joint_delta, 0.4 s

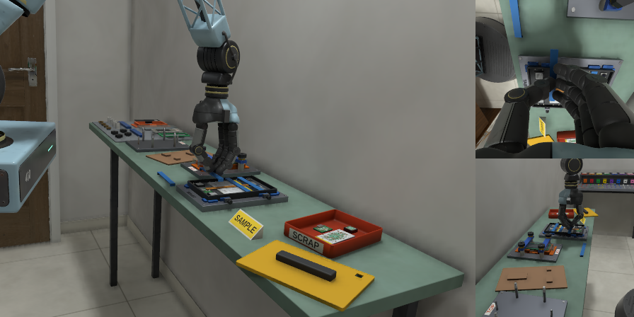R joints -20 29 13 118 -13 35 28, 547 285 75, 1 -3 -100, 97 26 0, 0, tips 0 -9 175, 30 6 177, 0 8 178, -30 6 177. Torso joints 469. Camera 334 -782 360, 25 94 -23, 97 -23 8

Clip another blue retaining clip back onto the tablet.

R537508489499490492457500t500531481i500483492m500482491r500484492
